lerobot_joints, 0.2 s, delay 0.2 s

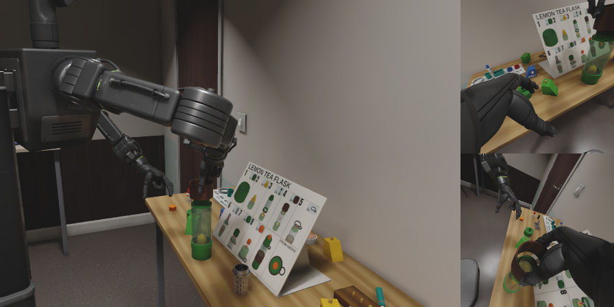R joints 62 76 -86 123 89 -37 -4, 390 -200 233, -19 18 -97, 68 73 1, 66, tips 13 -1 105, 20 80 107, 5 76 105, -8 35 48, -18 34 43. L joints 70 47 -120 115 4 -25 112, 392 58 126, -19 -46 -87, -93 36 1, 77, tips 13 6 104, 20 -84 106, 6 -84 105, -8 -34 55, -18 -33 50. Torso joints 923. Base. Camera -244 -1038 586, 64 73 -24, 75 -66 2
{"right_j1.pos": 61.7, "right_j2.pos": 76.4, "right_j3.pos": -85.6, "right_j4.pos": 123.0, "right_j5.pos": 89.3, "right_j6.pos": -37.1, "right_j7.pos": -3.6, "right_grip.pos": 82, "right_thumb_x.pos": 12.9, "right_thumb_y.pos": -0.7, "right_thumb_z.pos": 105.5, "right_index_x.pos": 19.9, "right_index_y.pos": 80.1, "right_index_z.pos": 107.0, "right_middle_x.pos": 5.2, "right_middle_y.pos": 76.1, "right_middle_z.pos": 105.3, "right_ring_x.pos": -8.3, "right_ring_y.pos": 34.6, "right_ring_z.pos": 47.7, "right_little_x.pos": -18.2, "right_little_y.pos": 34.2, "right_little_z.pos": 43.1, "left_j1.pos": 69.9, "left_j2.pos": 47.1, "left_j3.pos": -119.6, "left_j4.pos": 114.9, "left_j5.pos": 3.5, "left_j6.pos": -25.1, "left_j7.pos": 111.6, "left_grip.pos": 96, "left_thumb_x.pos": 12.7, "left_thumb_y.pos": 5.5, "left_thumb_z.pos": 104.2, "left_index_x.pos": 20.1, "left_index_y.pos": -84.4, "left_index_z.pos": 105.5, "left_middle_x.pos": 5.8, "left_middle_y.pos": -84.2, "left_middle_z.pos": 105.4, "left_ring_x.pos": -8.1, "left_ring_y.pos": -34.1, "left_ring_z.pos": 55.2, "left_little_x.pos": -17.7, "left_little_y.pos": -32.7, "left_little_z.pos": 50.2, "t1.pos": 923.0, "forward.pos": 0.0, "left.pos": 0.0, "turn_left.pos": 0.0}

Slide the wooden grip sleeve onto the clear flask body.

{"right_j1.pos": 57.7, "right_j2.pos": 73.9, "right_j3.pos": -87.3, "right_j4.pos": 118.7, "right_j5.pos": 88.7, "right_j6.pos": -33.0, "right_j7.pos": -6.9, "right_grip.pos": 64, "right_thumb_x.pos": 11.9, "right_thumb_y.pos": 17.3, "right_thumb_z.pos": 106.5, "right_index_x.pos": 19.5, "right_index_y.pos": 75.3, "right_index_z.pos": 108.1, "right_middle_x.pos": 5.3, "right_middle_y.pos": 63.4, "right_middle_z.pos": 103.4, "right_ring_x.pos": -8.4, "right_ring_y.pos": 34.7, "right_ring_z.pos": 47.4, "right_little_x.pos": -18.2, "right_little_y.pos": 35.2, "right_little_z.pos": 43.1, "left_j1.pos": 69.9, "left_j2.pos": 47.1, "left_j3.pos": -119.6, "left_j4.pos": 114.9, "left_j5.pos": 3.5, "left_j6.pos": -25.1, "left_j7.pos": 111.6, "left_grip.pos": 96, "left_thumb_x.pos": 12.9, "left_thumb_y.pos": 5.6, "left_thumb_z.pos": 104.1, "left_index_x.pos": 20.2, "left_index_y.pos": -84.4, "left_index_z.pos": 105.5, "left_middle_x.pos": 5.7, "left_middle_y.pos": -84.1, "left_middle_z.pos": 105.4, "left_ring_x.pos": -8.2, "left_ring_y.pos": -34.1, "left_ring_z.pos": 55.2, "left_little_x.pos": -17.2, "left_little_y.pos": -32.8, "left_little_z.pos": 50.0, "t1.pos": 923.0, "forward.pos": -0.1, "left.pos": 0.0, "turn_left.pos": 0.0}
